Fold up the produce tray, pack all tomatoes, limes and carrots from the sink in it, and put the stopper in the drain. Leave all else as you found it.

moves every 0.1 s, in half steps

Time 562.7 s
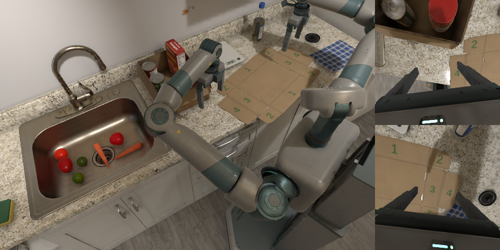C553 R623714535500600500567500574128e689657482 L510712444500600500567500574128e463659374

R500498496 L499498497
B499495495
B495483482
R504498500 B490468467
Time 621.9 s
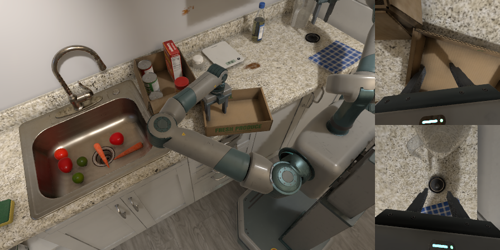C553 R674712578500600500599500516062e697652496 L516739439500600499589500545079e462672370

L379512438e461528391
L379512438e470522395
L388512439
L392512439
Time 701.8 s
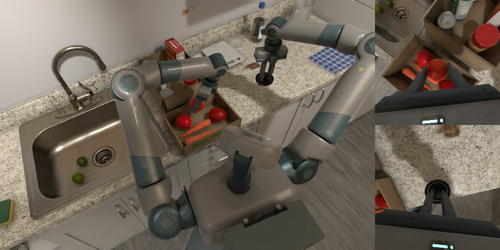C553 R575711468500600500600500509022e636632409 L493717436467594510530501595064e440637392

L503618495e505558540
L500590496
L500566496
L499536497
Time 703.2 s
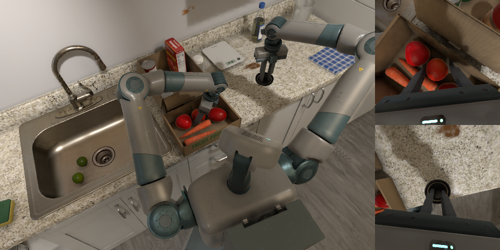C553 R575711468500600500600500509022e636632409 L493736436467594510530500595077e440645398

hold
hold
hold
hold
L500490496
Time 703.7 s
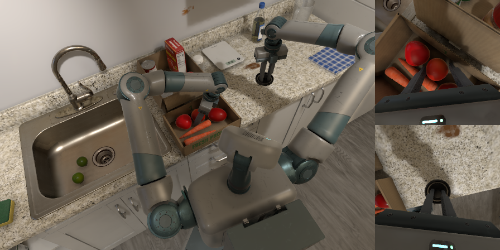C553 R575711468500600500600500509022e636632409 L493736436467594510530500595077e441646398

L507472495
L516444493
L527412488
L529386484
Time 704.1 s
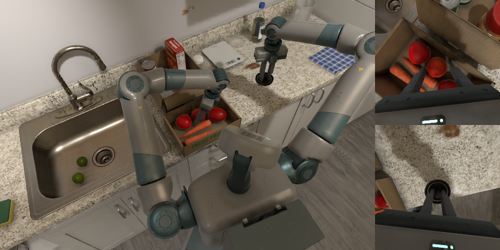C553 R575711468500600500600500509022e636632409 L495730435467594510530500595077e442642397

L522370478
L494376474499500497500e486442455
L446406469498500495500e441458450
L403442468498500492500e399478447
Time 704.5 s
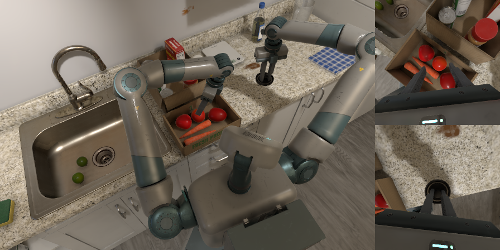C553 R576711468500600500600500509022e636632409 L497712433468594510530500595077e441633390

L374474468496500491500e373500449
L362494468496500491500
L360504467497500494500
L360510467497500494500
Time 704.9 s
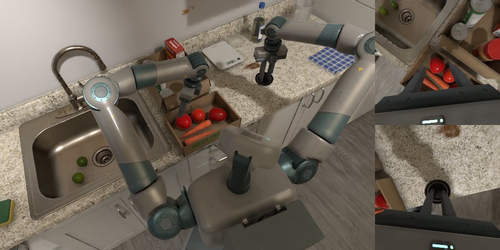C553 R575711468500600500600500509022e636632409 L475708427473596508530500595077e419634381

L359510469497500494500e372534430
L357512468498500492500
L356512469498500492500
L357514468498498492500
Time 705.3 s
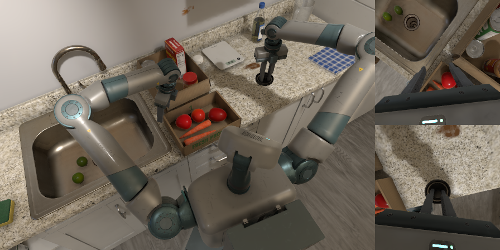C553 R575711468500600500600500509022e636632409 L453710423478597508531500595077e398640369

L357514468497498494500e399550415
L359516469497500494500e407550413
L359516469497500494500e415552411
L359516469497500494500e419556411
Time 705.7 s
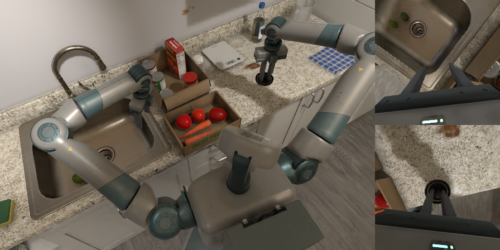C553 R575711468500600500600500509022e636632409 L430712419482598506531500595077e382648354

L359518469498500492500e428558411
L359518469498500492500e436556413
L359522469497500494500e445556418
L359522469497498494500e452554422
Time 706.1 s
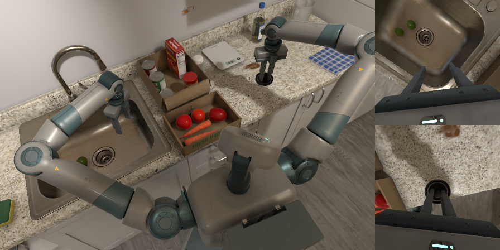C553 R575711468500600500600500509022e636632409 L407716414487599504531500595077e370657340

L361522470497498494500e460552429
L361522470497500494500e465550432
L361524470498500495500e472546440
L361526470498500495500e476544445
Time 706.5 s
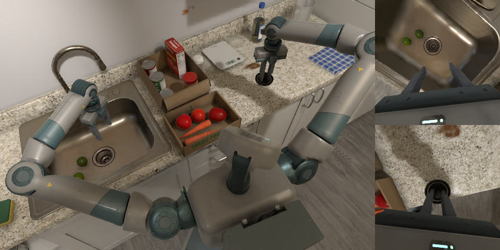C553 R575711468500600500600500509022e636632409 L385719410492600502530500595077e364665328

L361526470498500495500e480540454
L361526470498500492500e485534462
L361526470498500492500
L364532469497500494500
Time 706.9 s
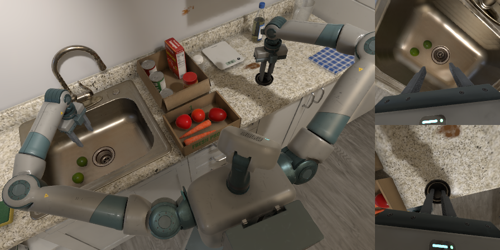C553 R575711468500600500600500509022e636632409 L362724405497600501530500595077e361671321

L372544471498500495500
L390566475498498496500
L421592481
L453608490
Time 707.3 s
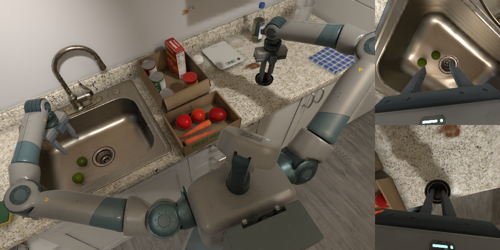C553 R575711468500600500600500509022e636632409 L345731402500600500530500595077e360677319

L478600494
L492576498e497522498
L501544498
hold
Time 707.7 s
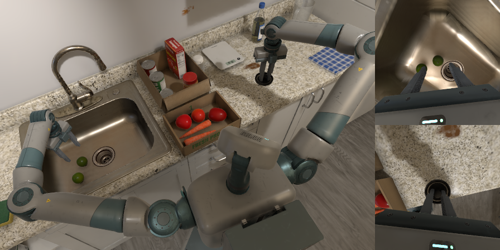C553 R575711468500600500600500509022e636632409 L341748401500600499530501595077e359682318

hold
L501498498
hold
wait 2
L503514499500500500497
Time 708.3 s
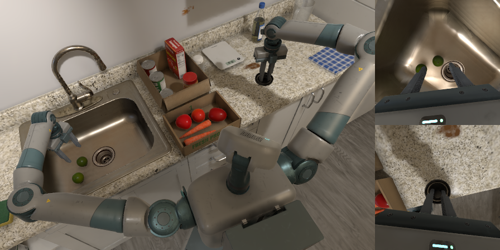C553 R575711468500600500600500509022e636632409 L341749401500600499530501595077e359682317

L503534499500500500496
L503566499
L501590498500500500497
L501604498
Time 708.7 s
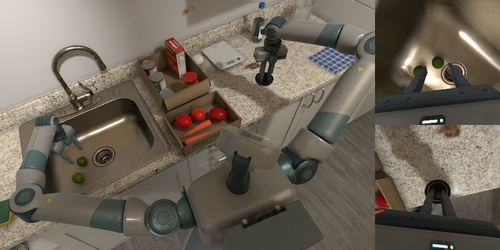C553 R575711468500600500600500509022e636632409 L341757401500600499530501595070e358685318

L501604498503500499497
L501588498
L502566497502500501497
L504538498
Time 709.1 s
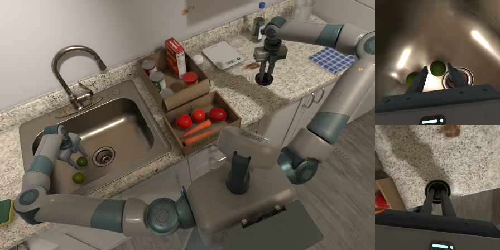C553 R575711468500600500600500509022e636632409 L341772401500600500530500595064e358690318

L503516499500502500497e501500510
hold
L501498498500500500497
hold
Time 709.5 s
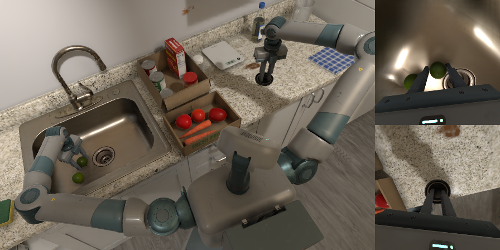C553 R575711468500600500600500509022e636632409 L341775401500600500530500595058e358690319

L501498498500500500497
hold
L503498499500500500497
hold
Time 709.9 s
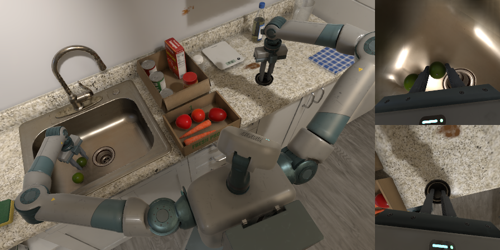C553 R575711468500600500600500509022e636632409 L341775401500600499530500595052e358690319

L503496499500500500497
hold
hold
hold
L501476498
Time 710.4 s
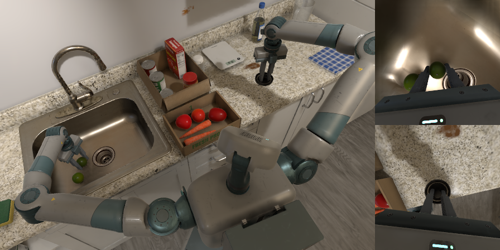C553 R575711468500600500600500509022e636632409 L341775401500600499530501595050e358690319

L501450498
L500412500
L501382498
L503360499
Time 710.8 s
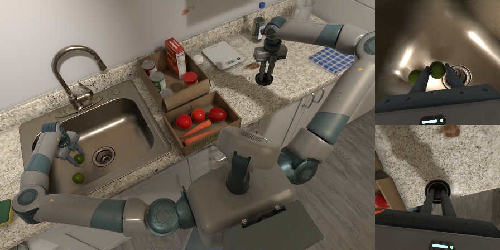C553 R575711468500600500600500509022e636632409 L341764401500600500530500595050e358687318

L503352499e507450504
L507348499e508446509
L513350501500502500500e510444515
L531356506500504500500e512446520
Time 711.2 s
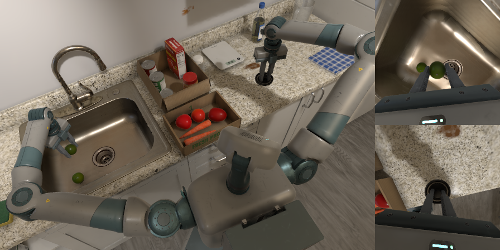C553 R575711468500600500600500509022e636632409 L341741401500600500530500595050e359679318

L555368513500508500500e513448521
L587394521500514500500e513454530
L612420529499518502500e514460533
L630446534500520500500e514466540
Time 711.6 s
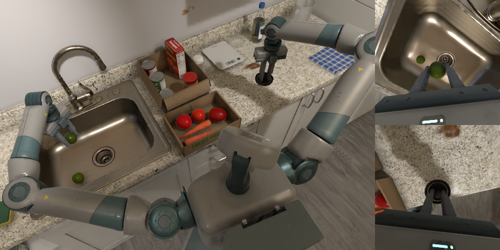C553 R575711468500600500600500509022e636632409 L350724403500600500535500594050e361672321

L638458537500522500500e516468546
L642466537498522499500e518468549
L643470535498522499500e521466556
L645472536498522499500e525464562
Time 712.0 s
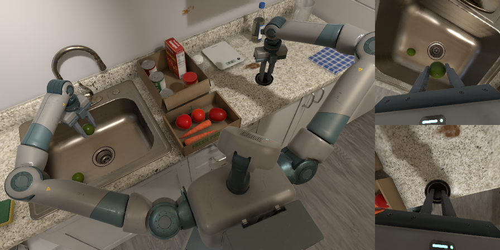C553 R575711468500600500600500509022e636632409 L372717409499600500546501589050e364666328

L645472536501522498500e527464566
L644472538501522498500e531464571
L645474536501522498500e537464574
L645476536501524498500e543464579
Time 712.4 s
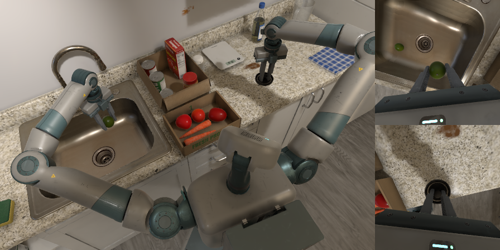C553 R575711468500600500600500509022e636632409 L395713416499600500556501583050e368660338

L645476536501524498500e546464581
L643478535499524497500e551464584
L642480537499522497500e558464588
L642480537499522497500e564466589
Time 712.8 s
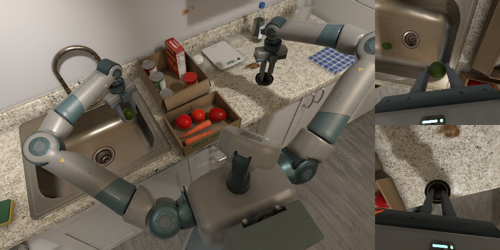C553 R575711468500600500600500509022e636632409 L421709422500600499568501573050e376654351

L644480538500522500500e571468590
L645482536500522500500e577470592
L645482536501522498500e582472590
L643484535501522498500e586474588
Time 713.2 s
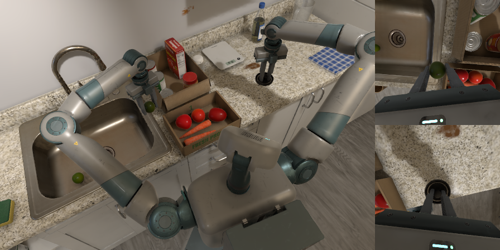C553 R575711468500600500600500509022e636632409 L441707428499600499575501566050e389649365

L642484537501524498500e592476584
L642486537501524498500e600480584
L642486537501524498500
L643488535501522498500
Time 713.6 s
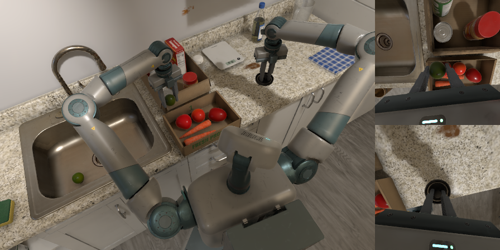C553 R575711468500600500600500509022e636632409 L467704435500600499584501554050e404645378

L643488535501522498500
L643490535501522498500e619492570
L642492537503522499500
L639504535503522499500
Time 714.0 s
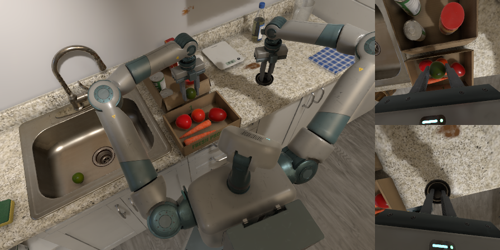C553 R575711468500600500600500509022e636632409 L490703441500600499590501543050e423643390

L631524533502520501500
L599562524500516500500
L565598516501510498500e546552544
L528620511501506498500e512562536
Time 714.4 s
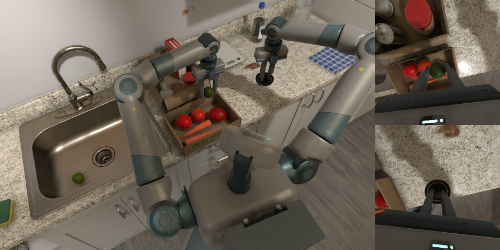C553 R576711468500600500600500509022e636632409 L508711446499600499594501535050e438647398

L507622511e499560530
L499608511
L498594512
L498574508
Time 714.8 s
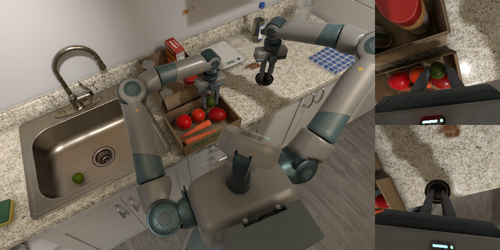C553 R575711468500600500600500509022e636632409 L509729448500600499594501533050e438656403

L498558503
L498534499
hold
hold
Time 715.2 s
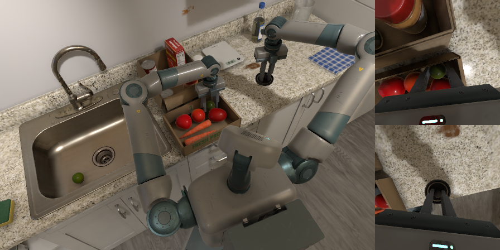C553 R575711468500600500600500509022e636632409 L509737449500600499594500533050e437661404

hold
hold
hold
L499500497500500500510
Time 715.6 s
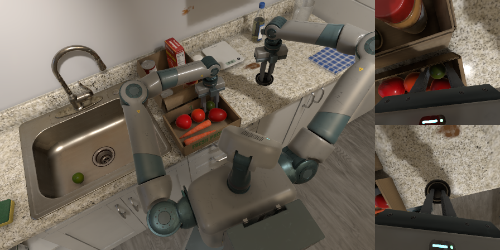C553 R575711468500600500600500509022e636632409 L509737449500600500594500533050e437661404

L499498497
hold
hold
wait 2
L498492496
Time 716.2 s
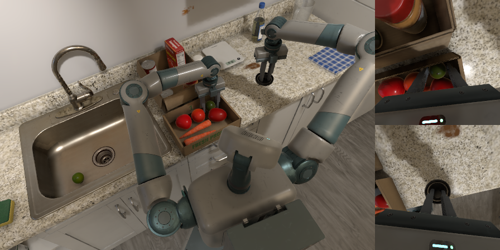C553 R575711468500600500600500509022e636632409 L509737449500600499594500533060e437661404

L498476496
L498452496
L498416496
L494386494
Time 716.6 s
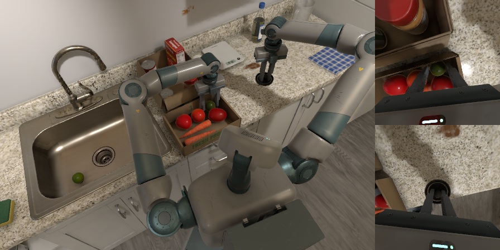C553 R575711468500600500600500509022e636632409 L509731449500600499594500533060e437658403

L478370490500496500500e496438470
L456372480500492500500e477434459
L425400467500488500500
L396434453500484500500
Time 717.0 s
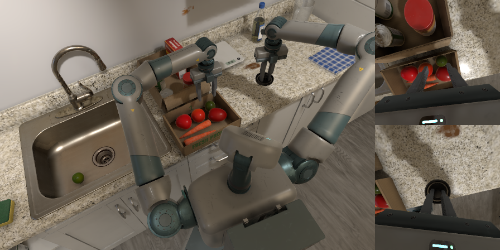C553 R575711468500600500600500509022e636632409 L504712447500600500593500536060e434647397

L376468444500482500500
L366490440500480500507e381494435
L364502439500478500500e381500430
L364506439500478500500e384504425
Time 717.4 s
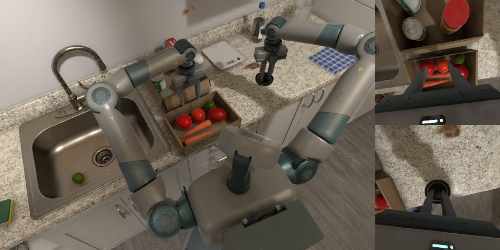C553 R575711468500600500600500509022e636632409 L483708438500600500589500546067e415645387

L367508439500478500500e389510424
L365510438497478501500e394516419
L364510439497478501500e398520417
L364510439497478501500e402524413
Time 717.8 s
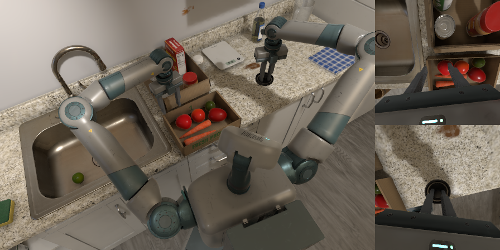C553 R575711468500600500600500509022e636632409 L462710429500600500582500557067e397647373

L364512439500478500500e405528407
L364514439500478500500e412532404
L364514439499480502500e418532401
L365514438499480502510
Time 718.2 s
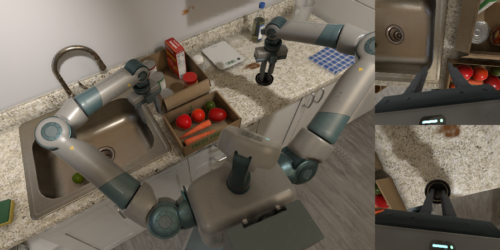C553 R575711468500600500600500509022e636632409 L440712420501600500575499566067e382651358

L365514438499480502500
L364514439500478500500
L364516439499478502500e442544399
L366518440499478502500e449544400
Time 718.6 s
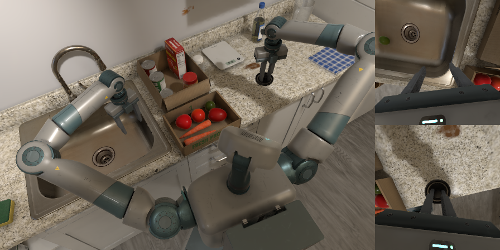C553 R575711468500600500600500509022e636632409 L418714411501600500567499574077e370658341

L366520440499478502500e457542402
L369520440499478502500
L367522439499478502500
L367520439499480502500
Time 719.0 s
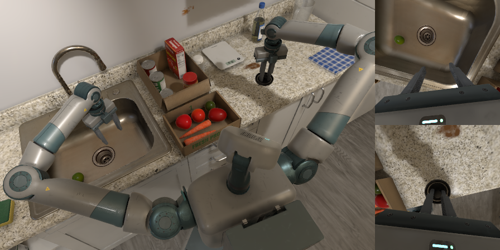C553 R575711468500600500600500509022e636632409 L397718402500600500557500582077e363666325

L366522440500478500500
L366522440500478500500e483544421
L368524441499478502500e487540426
L368524441499480502500e491536435
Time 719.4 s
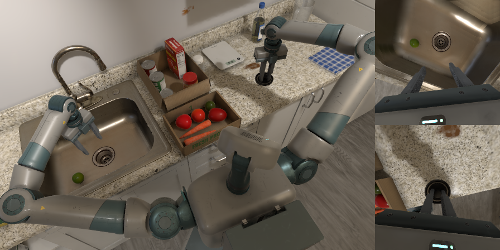C553 R575711468500600500600500509022e636632409 L378721394501600500548500588077e360674311

L370524442499480502500e493536439
L370526441499480502500
L374538443501480503500
L385556447501482503500
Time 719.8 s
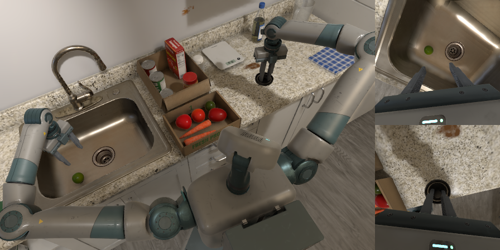C553 R575711468500600500600500509022e636632409 L356726385501600500538500592077e359680301

L412584460501486503500
L444606473499490502500
L471604486
L490586494
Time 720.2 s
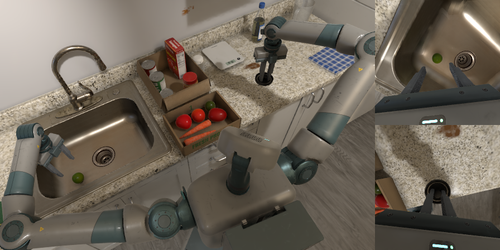C553 R575711468500600500600500509022e636632409 L342741378501600499530500595077e358686296

L499552497
L503524499
hold
hold
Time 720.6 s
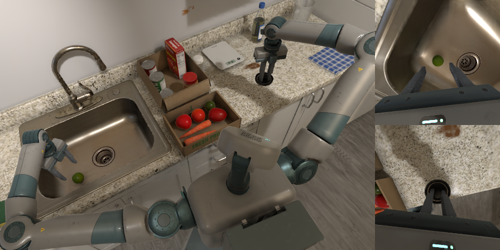C553 R575711468500600500600500509022e636632410 L342748378500600499530501595077e358688295

L501498498
hold
L501506498502500501497
L503522499
L503550499500500500497
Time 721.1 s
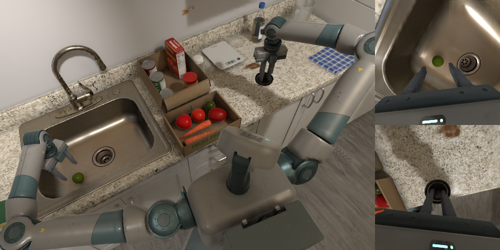C553 R575711468500600500600500509022e636632410 L342750378500600500530500595074e358689295

L503580499500500500500e500508500
L502600497500500500497
L502606497
L502594497500500500497
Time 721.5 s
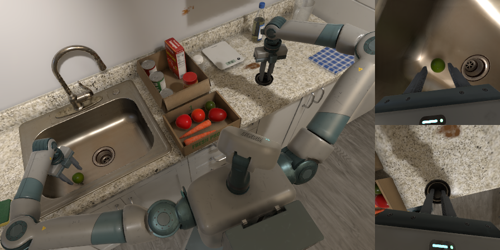C553 R575711468500600500600500509022e636632410 L342766378500600499530500595065e358691295

L503576499
L503550499500500500497
L503526499
L501510498502500501497
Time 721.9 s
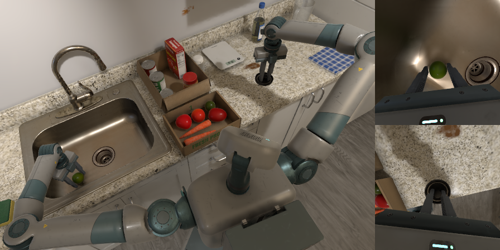C553 R575711468500600500600500509022e636632410 L342775378500600499530501595059e358693296

hold
L501498498502500501497
hold
L503496499500500500497
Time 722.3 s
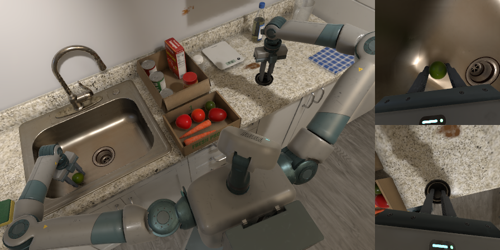C553 R575711468500600500600500509022e636632410 L342775378500600500530500595053e358693295

hold
L503498499500500500497
hold
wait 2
L501476498
